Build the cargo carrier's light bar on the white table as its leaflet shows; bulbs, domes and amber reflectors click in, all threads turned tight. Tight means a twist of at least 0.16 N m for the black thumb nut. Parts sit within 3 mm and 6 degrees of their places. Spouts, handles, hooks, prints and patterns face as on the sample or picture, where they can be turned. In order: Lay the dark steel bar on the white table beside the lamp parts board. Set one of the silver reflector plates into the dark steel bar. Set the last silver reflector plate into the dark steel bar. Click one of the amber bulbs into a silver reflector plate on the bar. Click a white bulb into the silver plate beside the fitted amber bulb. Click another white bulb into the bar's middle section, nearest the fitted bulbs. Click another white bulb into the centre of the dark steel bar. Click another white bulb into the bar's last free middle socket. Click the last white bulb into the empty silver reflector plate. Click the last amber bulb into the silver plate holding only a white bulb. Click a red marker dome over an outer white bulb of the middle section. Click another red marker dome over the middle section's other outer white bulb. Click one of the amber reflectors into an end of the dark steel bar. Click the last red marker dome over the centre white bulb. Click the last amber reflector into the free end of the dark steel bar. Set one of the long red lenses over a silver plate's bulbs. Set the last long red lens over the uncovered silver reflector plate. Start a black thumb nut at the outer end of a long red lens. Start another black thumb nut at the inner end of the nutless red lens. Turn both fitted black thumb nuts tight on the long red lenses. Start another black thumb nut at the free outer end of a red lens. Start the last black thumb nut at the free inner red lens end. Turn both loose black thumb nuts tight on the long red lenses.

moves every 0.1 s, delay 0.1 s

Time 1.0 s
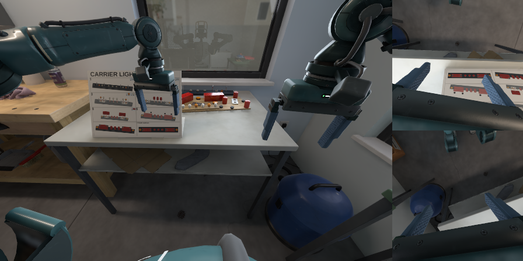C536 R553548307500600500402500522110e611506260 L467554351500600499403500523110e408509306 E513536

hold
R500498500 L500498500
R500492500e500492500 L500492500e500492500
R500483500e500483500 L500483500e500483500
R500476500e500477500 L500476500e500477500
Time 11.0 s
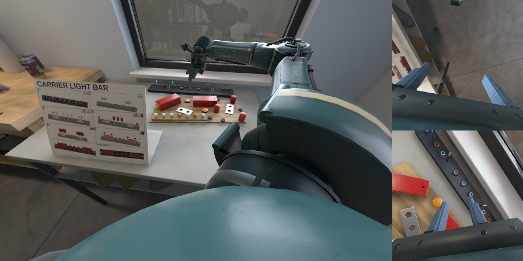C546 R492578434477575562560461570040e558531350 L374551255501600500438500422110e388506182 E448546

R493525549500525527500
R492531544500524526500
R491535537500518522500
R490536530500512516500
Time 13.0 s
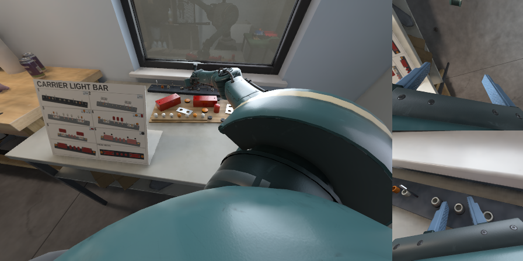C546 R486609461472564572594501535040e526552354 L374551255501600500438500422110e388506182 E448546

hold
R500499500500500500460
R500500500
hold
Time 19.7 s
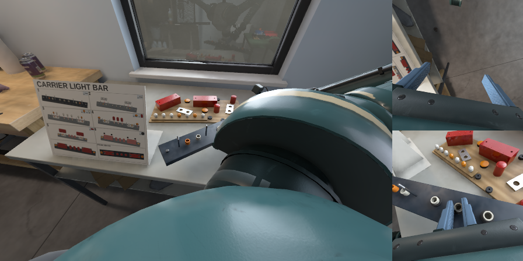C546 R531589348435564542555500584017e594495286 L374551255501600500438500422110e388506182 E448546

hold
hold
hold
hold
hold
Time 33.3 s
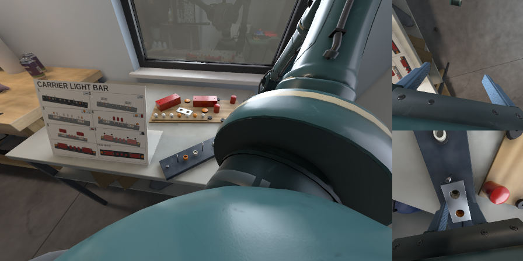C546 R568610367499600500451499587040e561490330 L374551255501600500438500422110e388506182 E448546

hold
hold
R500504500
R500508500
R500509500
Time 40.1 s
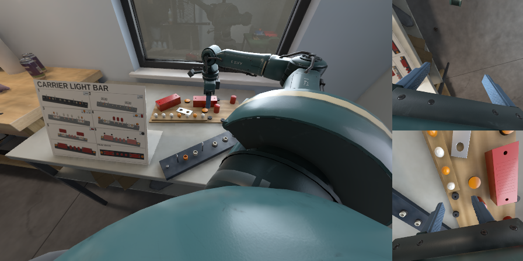C546 R507594390499600499512501599057e568539345 L374551255501600500438500422110e388506182 E448546

R450509519501515500500e454502522
R452513518501515500500e453500518
R455516518501514501500
R462520515501512501500
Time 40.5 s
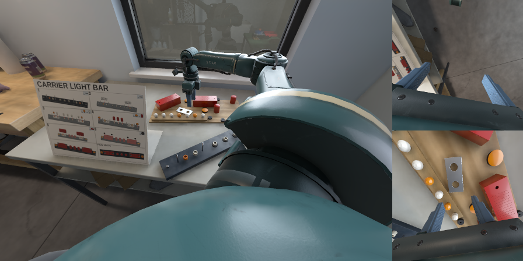C546 R487599398499600499533501594057e548540353 L374551255501600500438500422110e388506182 E448546

R470523512500509501500
R482522507500505500500
R493518503501502500500
R499510501
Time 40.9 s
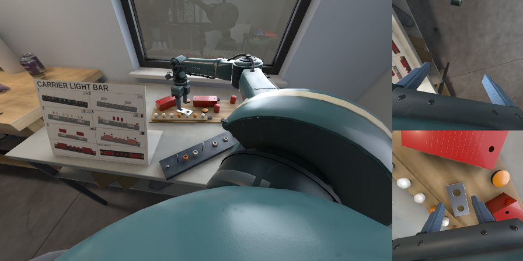C546 R478608401499600500542501591057e537543355 L374551255501600500438500422110e388506182 E448546

hold
R500500500
hold
R500501500
R500504500
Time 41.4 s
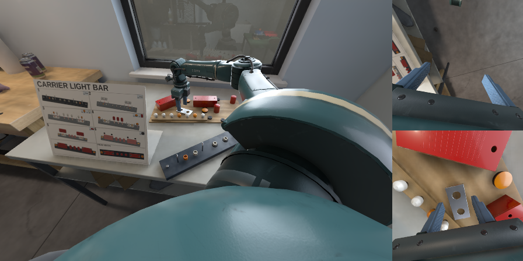C546 R478608401498600500542501591057e538544355 L374551255501600500438500422110e388506182 E448546

R500508500499500500500
R500512500
R500512500
R500510500
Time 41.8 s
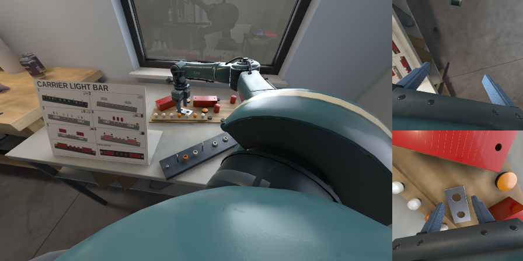C546 R478613401498600499542502591057e537545355 L374551255501600500438500422110e388506182 E448546

R500507500
hold
hold
R500500500500500500479
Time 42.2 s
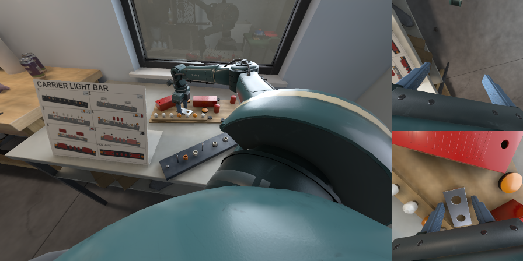C546 R478614401498600499542501591057e536546355 L374551255501600500438500422110e388506182 E448546

hold
hold
hold
hold
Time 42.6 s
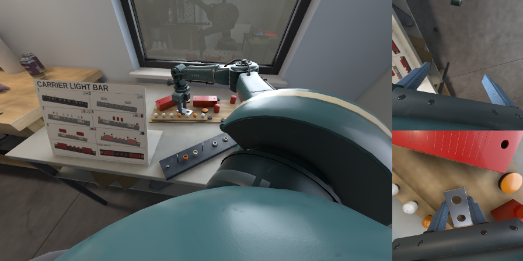C546 R478614401498600499542502591040e536546355 L374551255501600500438500422110e388506182 E448546

hold
R500500500500500500495
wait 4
R500491500
R500481499
R500466498500497500500
R502456495500493500500
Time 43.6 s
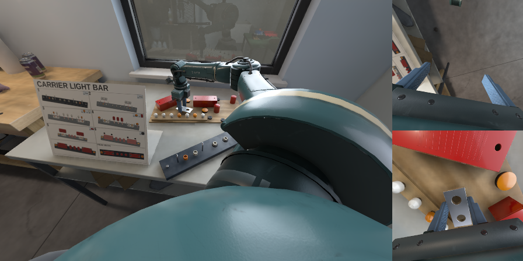C546 R478604400498600499539501592040e538543355 L374551255501600500438500422110e388506182 E448546

R504451490500490500500
R506454484500489499500
R507464479500489499500
R509475474499490500500
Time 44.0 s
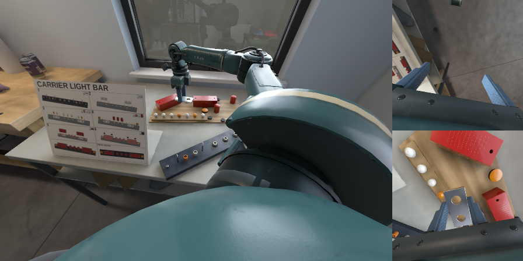C546 R480588394499600500526500597040e545538354 L374551255501600500438500422110e388506182 E448546

R511488465499489500500
R513496457499488500500
R513500451499487500500
R512500448499487500500
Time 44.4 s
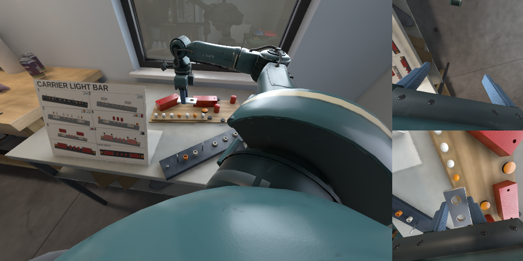C546 R486585375499600500507500600040e556538351 L374551255501600500438500422110e388506182 E448546

R510501446499487500500
R509501446499487500500
R507501446499486499500
R505501446499486499500
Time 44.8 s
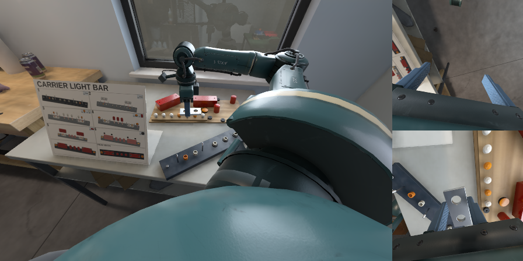C546 R490585355499600500490500599040e565538347 L373551255501600500438500422110e388506182 E448546

R502501446500486500500
R500500446500487500500
R499500448499488500500
R498503453499488500500e489496505 Le500500499
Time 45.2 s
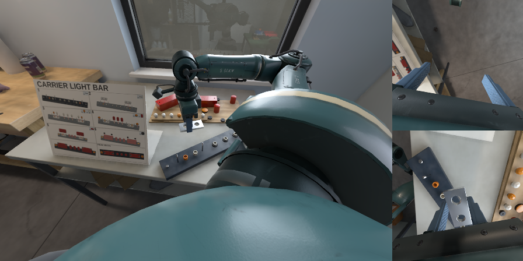C546 R490585333500600501471499596040e564538347 L374551255501600500438500422110e388506182 E448546

R498516466499488500500
R498530479499489500500
R499542489499490500500
R500544495500492501500
